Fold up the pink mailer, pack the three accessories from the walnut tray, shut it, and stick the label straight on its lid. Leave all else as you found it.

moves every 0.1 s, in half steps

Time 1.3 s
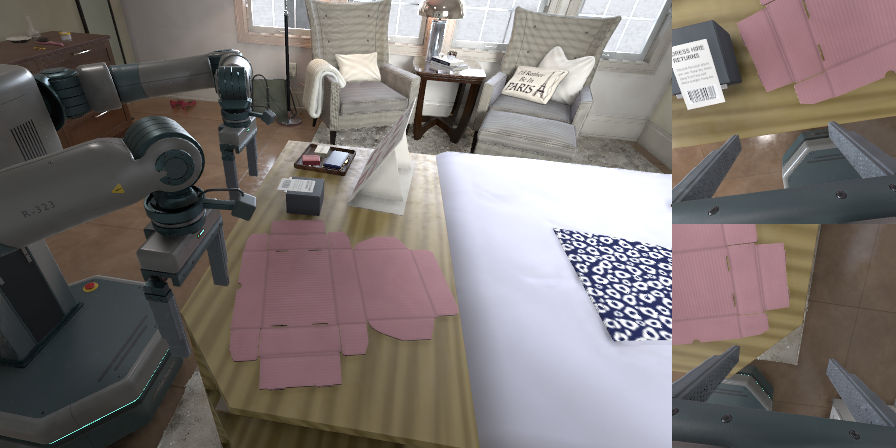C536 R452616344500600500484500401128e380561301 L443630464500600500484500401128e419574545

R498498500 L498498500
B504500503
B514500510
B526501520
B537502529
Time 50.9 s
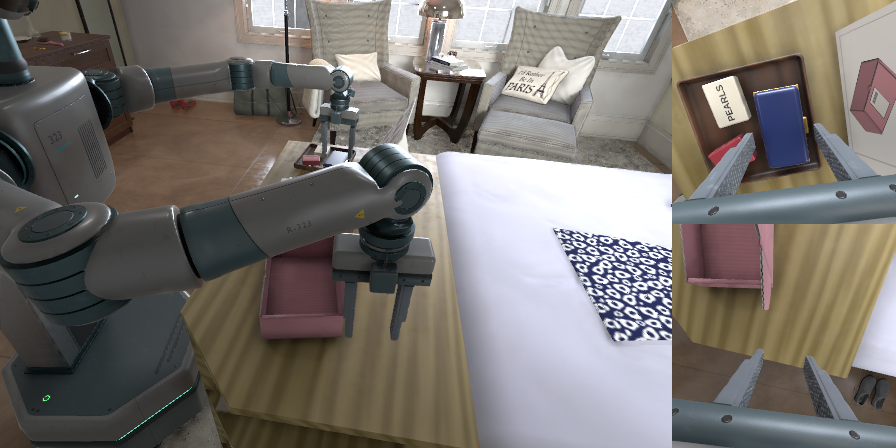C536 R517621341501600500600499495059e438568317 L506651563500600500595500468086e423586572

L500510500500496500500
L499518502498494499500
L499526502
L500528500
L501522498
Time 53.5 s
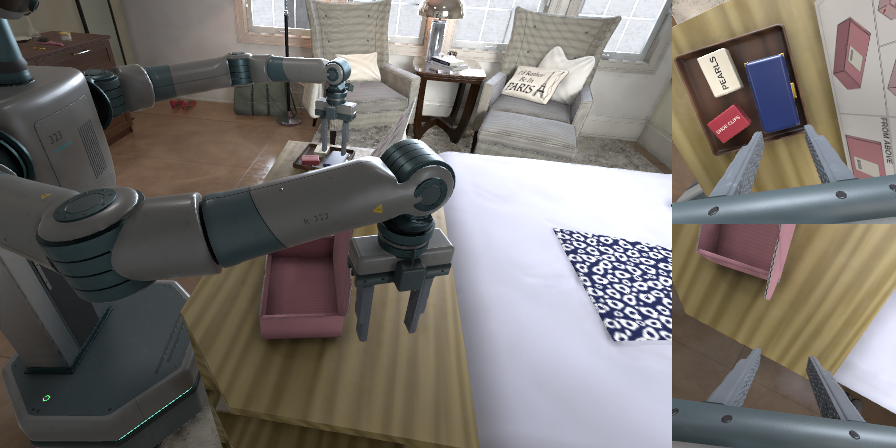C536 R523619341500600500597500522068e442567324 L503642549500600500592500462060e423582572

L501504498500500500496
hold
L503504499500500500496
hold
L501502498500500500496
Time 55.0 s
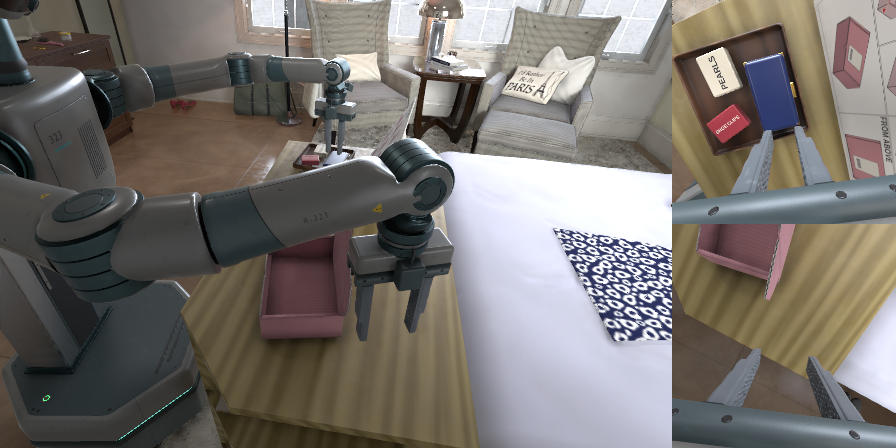C536 R523619341500600500598500522068e442567324 L503642549501600499592499461032e423582573

hold
L501502498500500500496
L503504499
L503504499500500500496
hold
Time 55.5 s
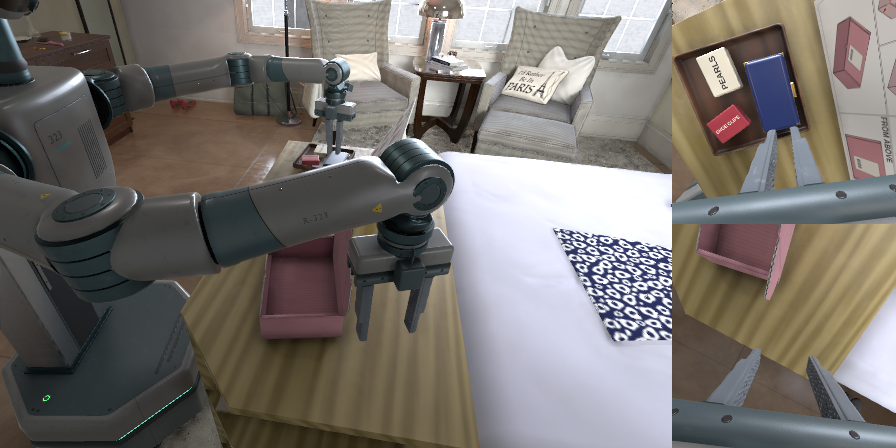C536 R523619341500600500598500522068e442567324 L503642549501600500592499461020e423582573

L501502498500500500496
hold
L503502499500500500496
hold
L503502499499500502497
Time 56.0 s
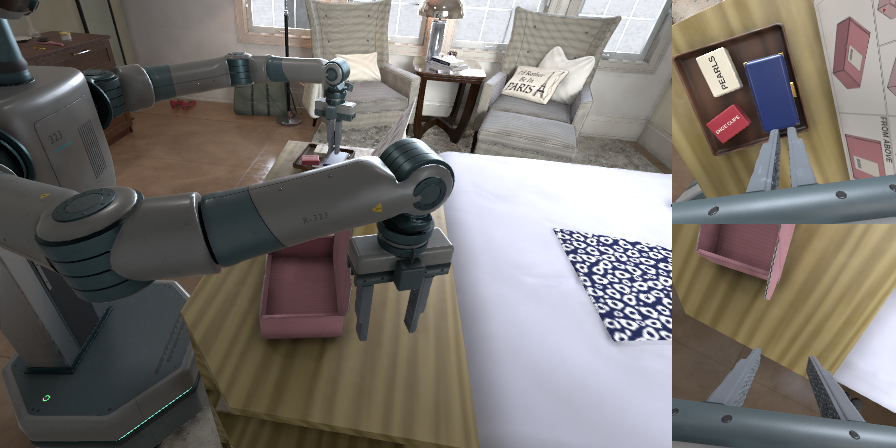C536 R523619341500600500598500522068e442567324 L503642549501600500592499461012e423582573

L501502498
L501502498500500500497
hold
L503502499500500500540
L507508513501498503540
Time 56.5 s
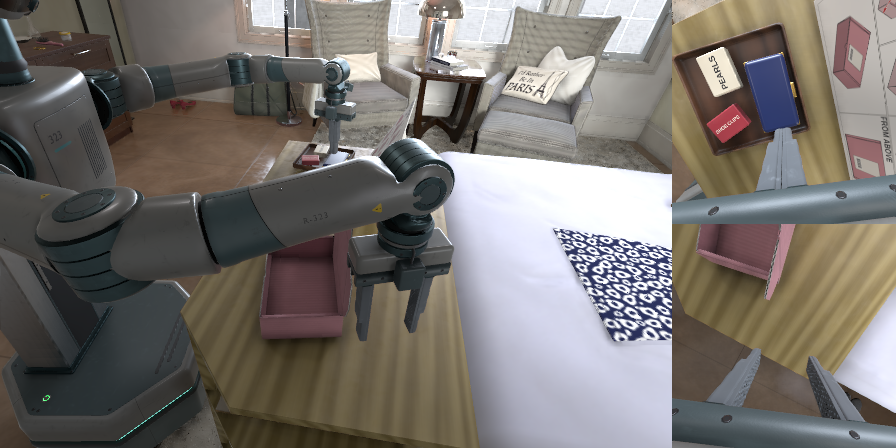C536 R523619341500600500598500522068e442567324 L503642549501600499592499461010e423582573

L511514531503494505540
L515520547504490508540
L517522553504488508532
L516526551504488508500
L515532547504490508500
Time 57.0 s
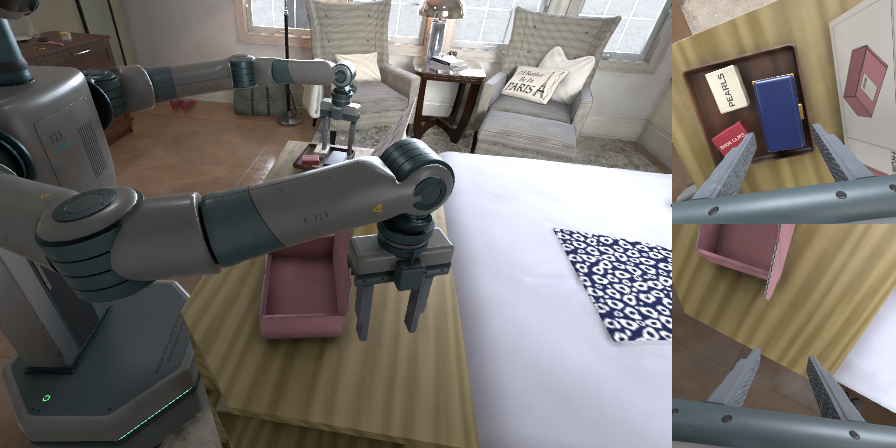C536 R523619341500600500598500522068e442567324 L506646559496600501595505468082e426583569

L510542535
L506552521501496503500
L495544509
L484524505
L475508507
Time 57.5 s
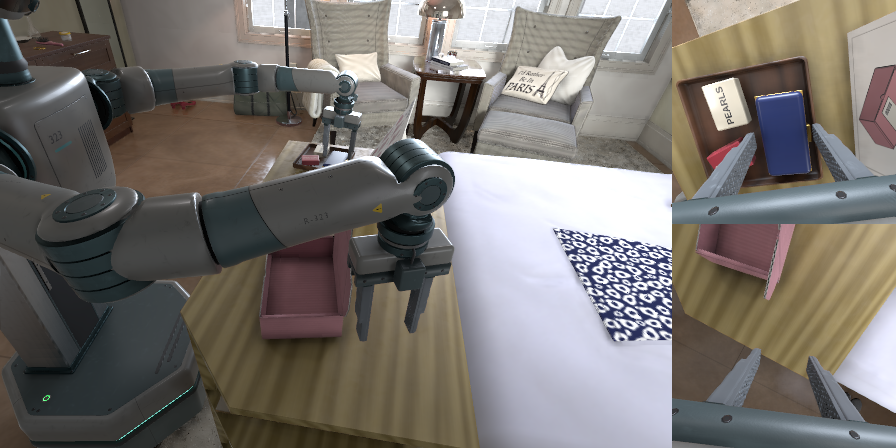C536 R523619341500600500598500522068e441567324 L505655564493600502596507471082e427587568

L472502508
L479504506
L491504501499500497500e476496522
L505506497498500493500
L514506494497500489500
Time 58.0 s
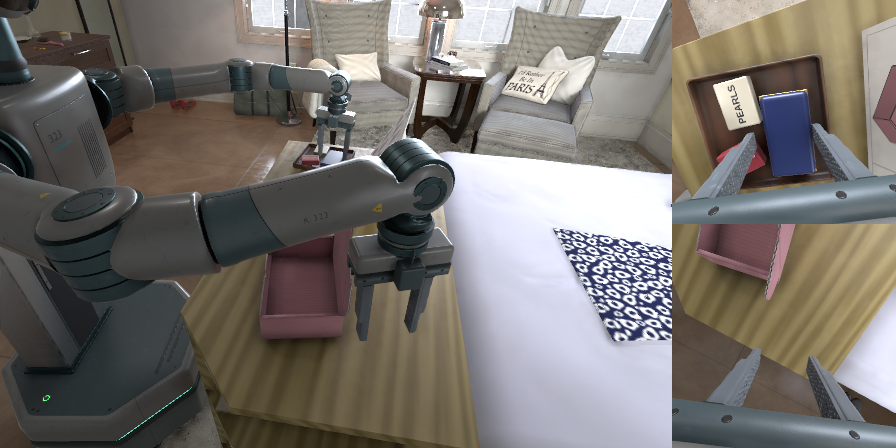C536 R523619341500600500598500522068e442567323 L502655565495600501596505471082e422587573

L514506494497500491500
L510506495
hold
hold
hold
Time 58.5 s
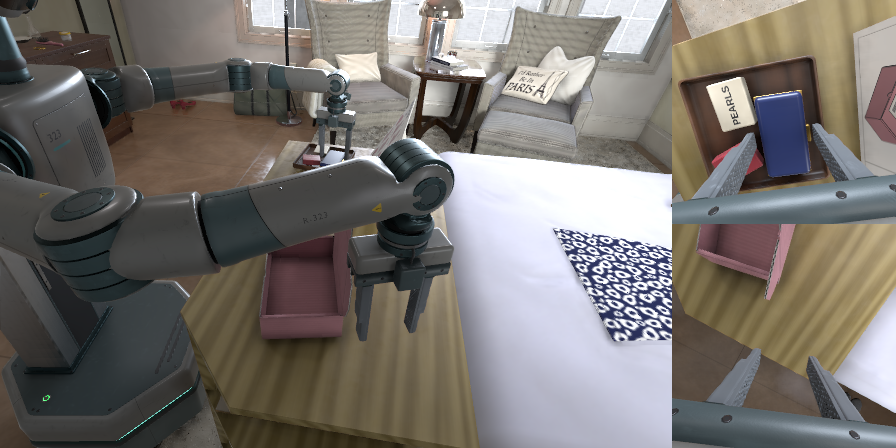C536 R523619341500600500598500522068e442567324 L503655565499600500596501471083e421587574

L503502499
L503498499501500498495
L504498499
L504500501
L504510501
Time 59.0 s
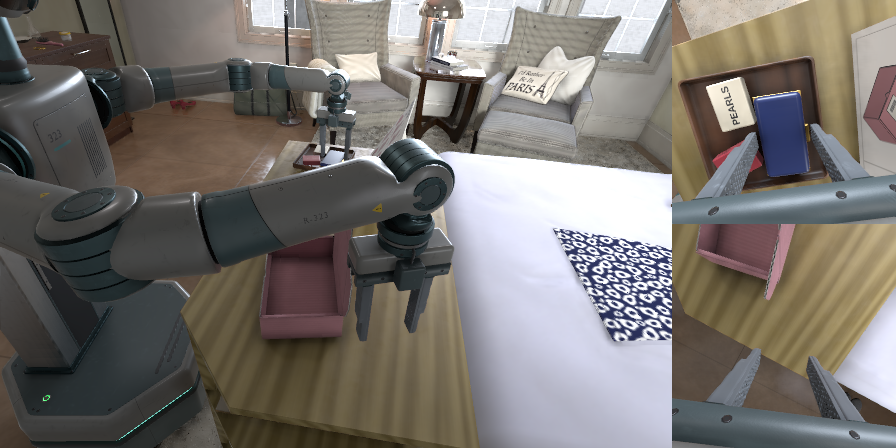C536 R523619341500600500598500522068e441567323 L504654565500600500596500471078e421587574

L503520499
L503524499
L503520499
L503512499
hold
